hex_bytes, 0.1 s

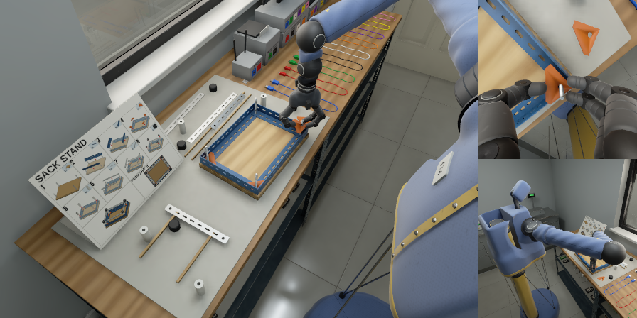R 213 908 913, 0 100 0, 99 0 16, 32, tips 0 -29 159, 15 25 160, -15 26 160. Base. Camera 987, -2 77 64, 100 2 0

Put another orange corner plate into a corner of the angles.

8007F981F800800800E2E800800800800800800800800800800800800
